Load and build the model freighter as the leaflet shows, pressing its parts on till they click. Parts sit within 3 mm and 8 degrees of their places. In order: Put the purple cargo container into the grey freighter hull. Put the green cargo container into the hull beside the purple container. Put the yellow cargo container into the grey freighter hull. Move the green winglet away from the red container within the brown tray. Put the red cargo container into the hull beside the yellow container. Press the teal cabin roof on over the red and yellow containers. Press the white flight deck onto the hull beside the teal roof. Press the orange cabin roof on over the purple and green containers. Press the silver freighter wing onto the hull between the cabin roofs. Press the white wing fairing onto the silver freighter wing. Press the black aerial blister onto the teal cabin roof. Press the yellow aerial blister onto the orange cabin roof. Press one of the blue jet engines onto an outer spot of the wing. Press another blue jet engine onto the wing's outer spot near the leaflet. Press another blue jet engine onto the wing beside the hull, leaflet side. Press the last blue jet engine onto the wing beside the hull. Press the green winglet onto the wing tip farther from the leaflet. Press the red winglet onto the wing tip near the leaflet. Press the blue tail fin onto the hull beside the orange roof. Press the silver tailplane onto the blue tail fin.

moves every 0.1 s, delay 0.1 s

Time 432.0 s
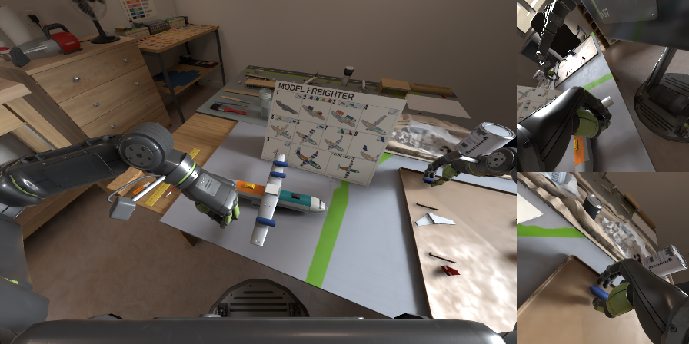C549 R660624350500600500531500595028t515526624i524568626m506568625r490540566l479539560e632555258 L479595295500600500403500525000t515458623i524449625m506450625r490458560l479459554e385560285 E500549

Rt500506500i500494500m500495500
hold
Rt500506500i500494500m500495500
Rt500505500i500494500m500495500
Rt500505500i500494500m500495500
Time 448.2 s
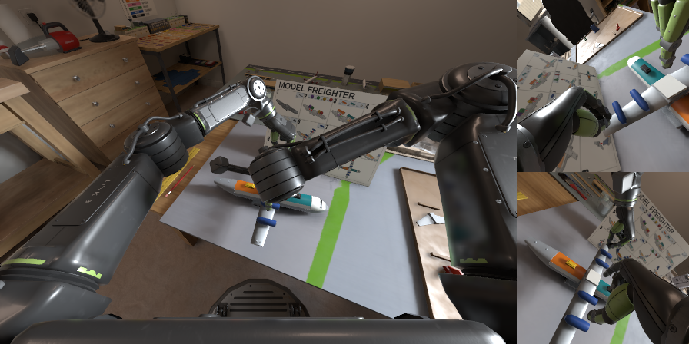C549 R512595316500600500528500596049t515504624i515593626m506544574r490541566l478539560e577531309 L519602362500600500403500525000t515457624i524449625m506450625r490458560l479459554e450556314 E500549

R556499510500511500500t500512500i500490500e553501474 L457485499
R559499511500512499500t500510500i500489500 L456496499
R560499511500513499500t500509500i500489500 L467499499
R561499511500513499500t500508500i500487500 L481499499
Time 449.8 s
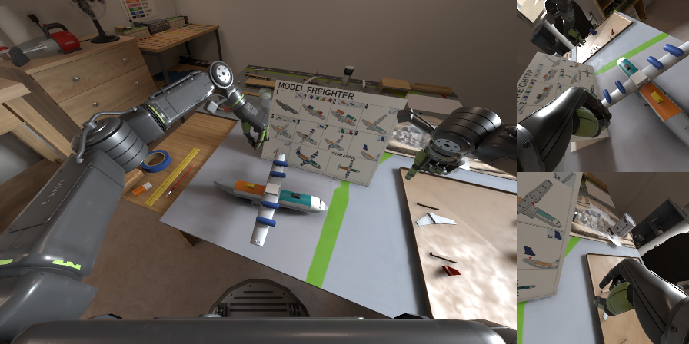C549 R617595333499600499587501549008t515531624i515563625m506544574r490540566l479539560e633547253 L498595362500600500403500525000t515458623i524449625m506450625r490458560l479459554e430554313 E500549

R561499492501516499500
R559498489500516499500
R558498487500516499500
R559498484500517499500
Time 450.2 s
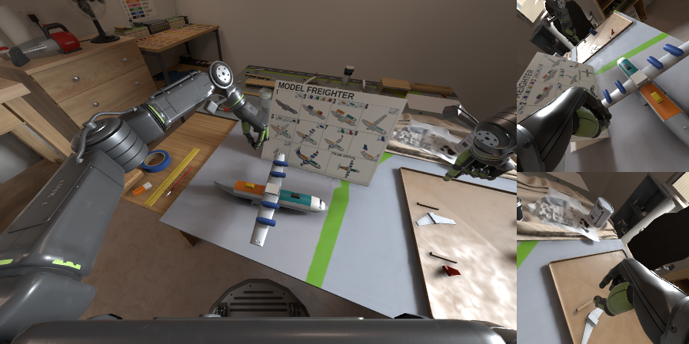C549 R644595330499600500596501527008t515531624i515563625m506544574r490540566l479539560e634549247 L498595362500600500403500525000t515458623i524449625m506450625r490458560l479459554e430554313 E500549

R558498481500517499500
R557498479501517499500 Lm500501499
R557498478501517499500
R556498478500517499500e499495509
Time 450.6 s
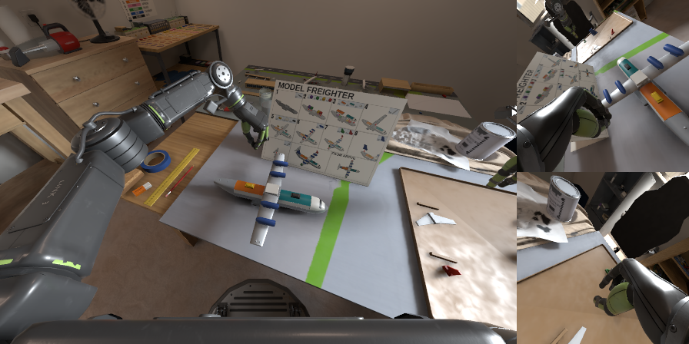C549 R670595322499600500600501501008t515531624i515563625m506544574r490540566l479539560e634550245 L498595362500600500403500525000t515458623i524449625m506450625r490458560l479459554e430554313 E500549

R556498478500517499500e497492516 Lm500501500e501498501
R553501480500516498500e495493523
R548507482500515498500e493496530 L498500499
R537513486500512499500
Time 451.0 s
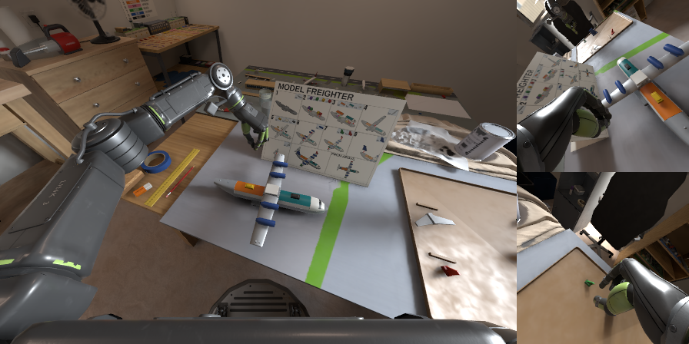C549 R695597313499600500597501476008t515531624i515563625m506544574r490540566l479539560e633548252 L497595363500600500403500525000t515458623i524449625m506450625r490458560l479459554e430555313 E500549

R521521491500507499500
R509525496
R502523499
R499515500501500499500
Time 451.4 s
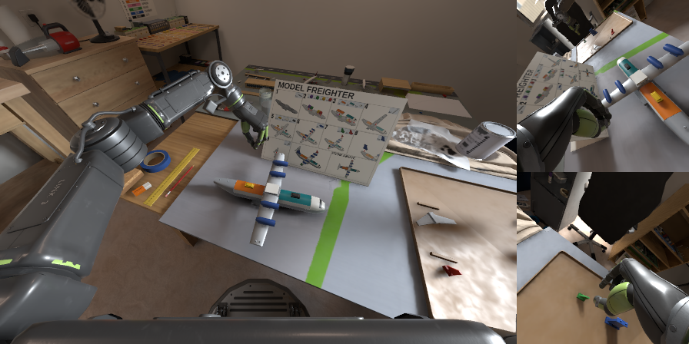C549 R707605308499600499594501465008t515531624i515563625m506544574r490540566l479539560e630549262 L497594362500600500403500525000t515458623i524449625m506450625r490458560l479459554e429554313 E500549

R498506500
hold
hold
hold
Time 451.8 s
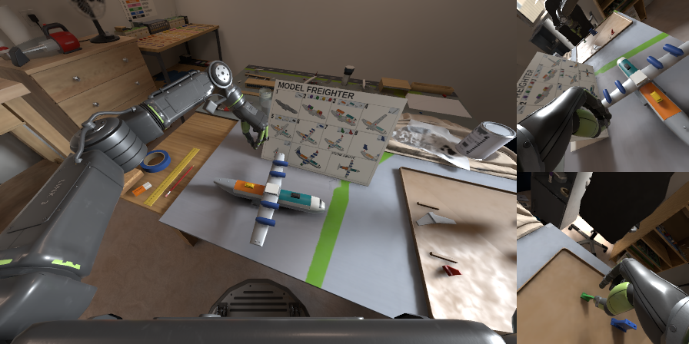C549 R707610309500600500594500465008t515531624i515563625m506544574r490540566l479539560e630551262 L497594362500600500403500525000t515458623i524449625m506450625r490458560l479459554e430554313 E500549

hold
hold
hold
R497498499
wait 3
R498507499
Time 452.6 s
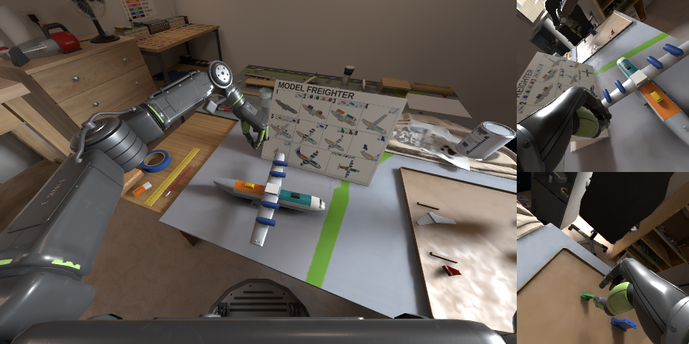C549 R707610309500600500594500465008t515531624i515563625m506544574r490540566l479539560e630551262 L497594362500600500403500525000t515458623i524449625m506450625r490458560l479459554e430554313 E500549

R497517500500501500500
R498520501
R498518501
R498515499
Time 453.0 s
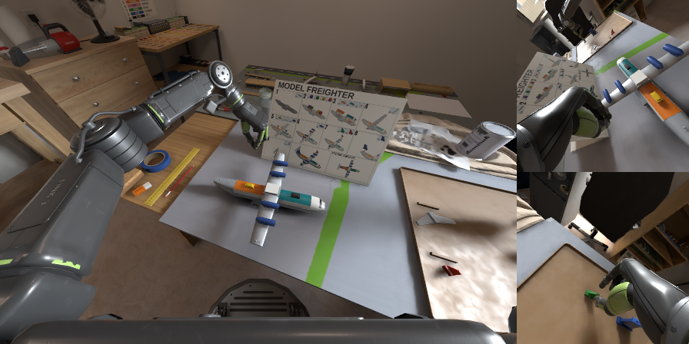C549 R706616309500600500593500464008t515531624i515563625m506544574r490540566l479539560e629553264 L497594363500600500403500525000t515458623i524449625m506450625r490458560l479459554e430554313 E500549

R498512498
R499506499
hold
hold
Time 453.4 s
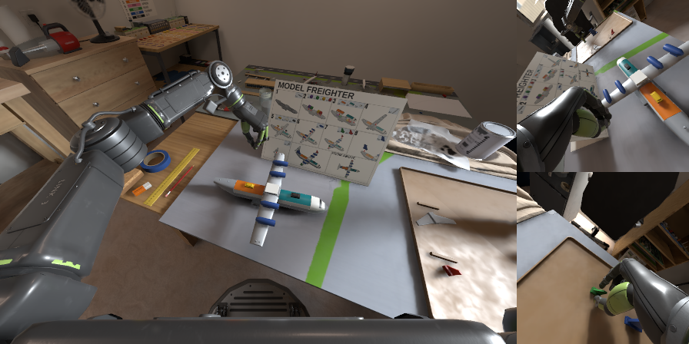C549 R706622309500600500593500464008t515531624i515563625m506544574r490540566l479539560e628556266 L497594362500600500403500525000t515458623i524449625m506450625r490458560l479459554e429554313 E500549

hold
Rt500505500i501496500
hold
Rt500505500i501495500
Rt500504500i500495500
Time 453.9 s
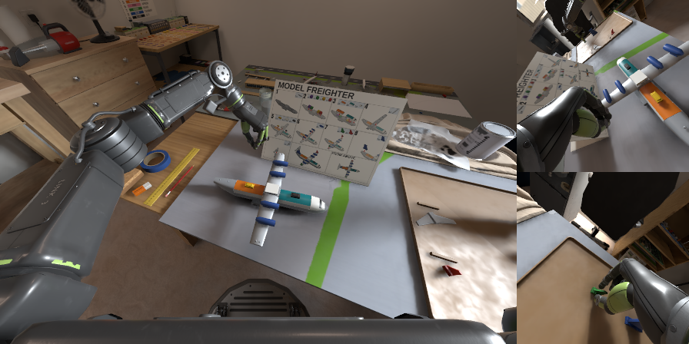C549 R706622309500600500593500464003t515534624i516560625m506544574r490540566l479539560e628556266 L497594362500600500403500525000t515458623i524449625m506450625r490458560l479459554e430554313 E500549

Rt500504500i500496500
Rt500504500i500495500
Rt500504500i501495500
Rt500502499i500498499
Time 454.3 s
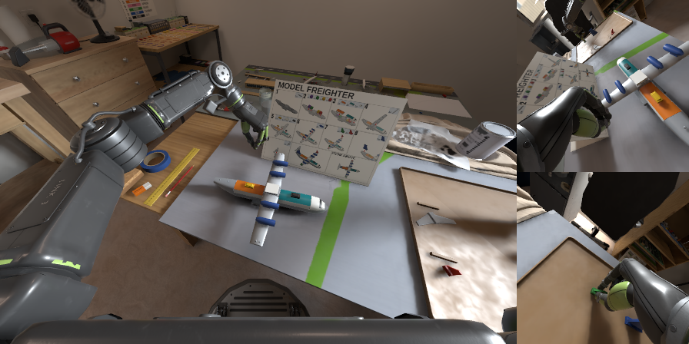C549 R706622309500600500593500464000t515538625i516555626m506544574r490540566l479539560e628556266 L497594362500600500403500525000t515458623i524449625m506450625r490458560l479459554e430554313 E500549

Rt500506497i501494497m500500498r500501498l500500499
Rt501511496i502490496m500500497r500500497l500500497
R498496499t501511496i502490496m500500497r500500497l501500497
R498493499m500500497r500500497
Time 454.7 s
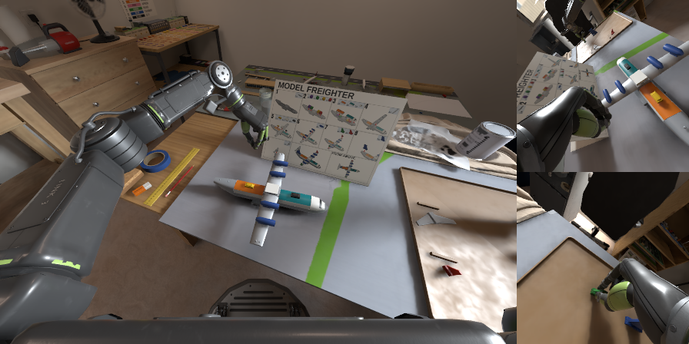C549 R706622309500600500593500464000t515539624i516554625m506544573r490540564l479539559e628556266 L497594362500600500403500525000t515458623i524449625m506450625r490458560l479459554e430554313 E500549

R498488498i501489496m500500497r500500497l501501497
R498482499m500500497r500500497
R499474499m500500497r500500497l500500498
R499466499m500500497r500500497l500500498
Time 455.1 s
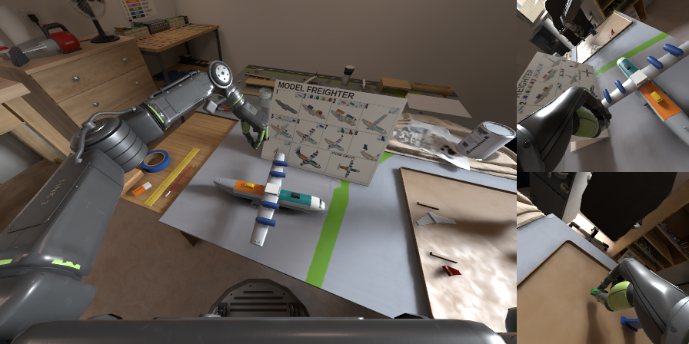C549 R706618309500600500593500464000t515540624i516554625m506544569r490540561l479540555e629554264 L497594362500600500403500525000t515458623i524449625m506450625r490458560l479459554e430554313 E500549

R498461499
R498460499m500500497r500501498l500501498e500485498
R499465498
R498473499
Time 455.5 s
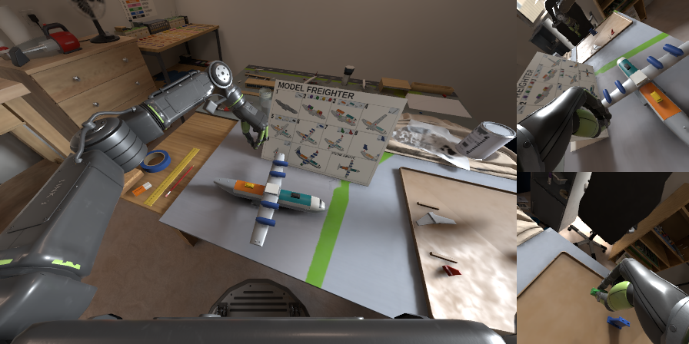C549 R706602309500600500593500464000t515540624i516554625m506544565r491540558l479540553e630548261 L497595362500600500403500525000t515458623i524449625m506450625r490458560l479459554e430554313 E500549

R498484499t502510497m500501498r499501499l500501499
R499493499
R499497499
Ri502490496r500502499
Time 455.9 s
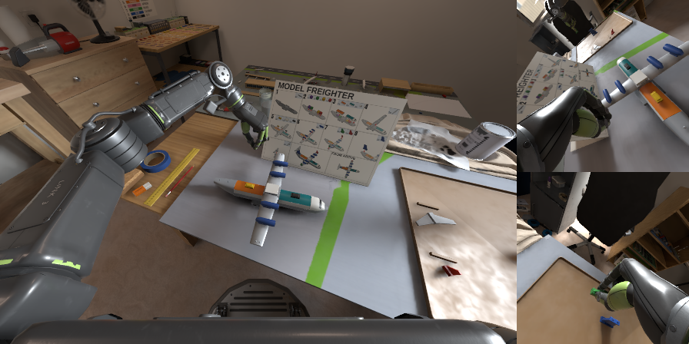C549 R706595309500600500593500464000t515539624i516554625m506545563r490541557l478541551e630546261 L497595363500600500403500525000t515458623i524449625m506450625r490458560l479459554e430554313 E500549

hold
hold
R490498504500495500500
R479498511500490500500
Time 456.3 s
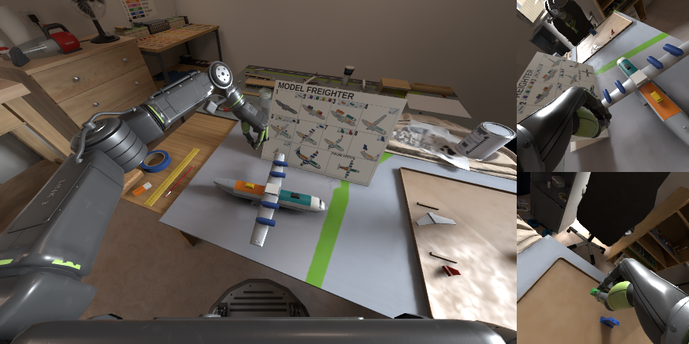C549 R706595309500600500593500464000t515540624i517554625m507545563r490543556l478542551e630546261 L497595362500600500403500525000t515458623i524449625m506450625r490458560l479459554e430554313 E500549

R467497519500483500500
R457497525500478500500
R450497529500474500500
R445497531500471501500
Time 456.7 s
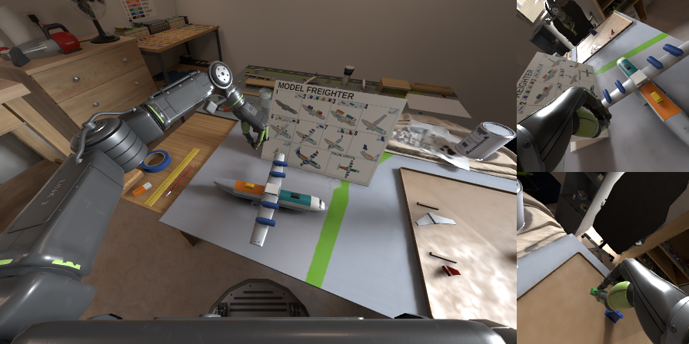C549 R693594318500600500599500487000t515540624i517554625m507545563r490543556l478542551e633547252 L497595362500600500403500525000t515458623i524449625m506450625r490458560l479459554e429554313 E500549

R442497531500470501500
R442497529500471501500
R441497526500471501500
R439497523500471501500
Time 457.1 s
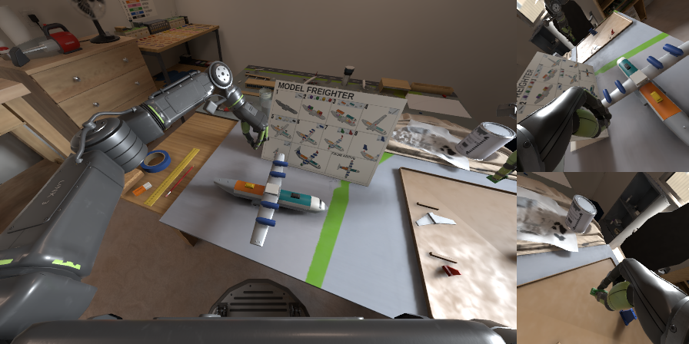C549 R669593331501600500595499530000t515540624i517554625m507545563r490543556l478542551e634549247 L497595363500600500403500525000t515458623i524449625m506450625r490458560l479459554e430554313 E500549

R437497520500471501500
R437497517500472502500
R436497514500473502500
R435497511500474501500e498495506
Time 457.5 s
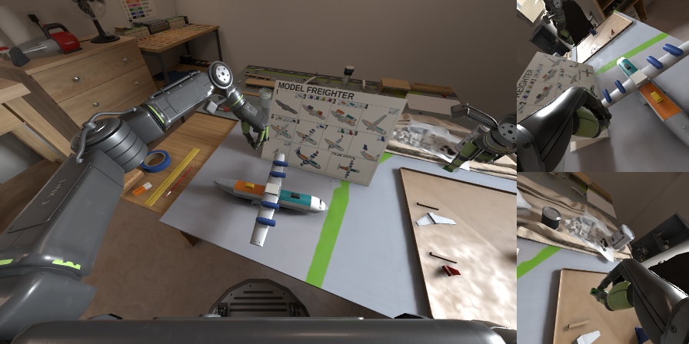C549 R642593340501600499574500567000t515540624i517554625m507545563r490543556l478542551e634549247 L497595362500600500403500525000t515458623i524449625m506450625r490458560l479459554e430554313 E500549

R435497507500474501500e498494507
R435497505500475501500e498495509
R435497501500476501500e497493511
R435497498500477501500e497492513
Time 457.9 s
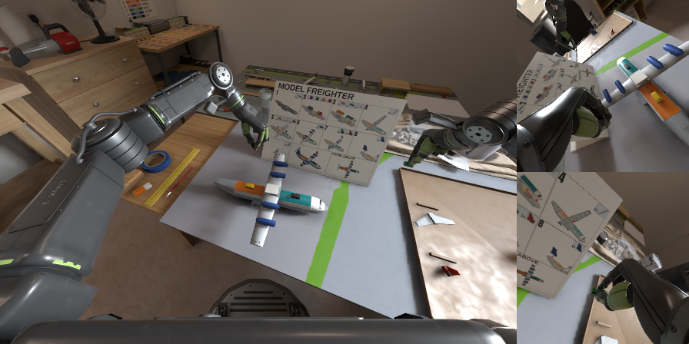C549 R614592343501600500542500591000t515540624i517554625m507545563r490543556l478542551e633547250 L497595362500600500403500525000t515458623i524449625m506450625r490458560l479459554e430555313 E500549

R436496495500478501500
R436497493500479501500
R435497492500479501500
R435498492500479501500
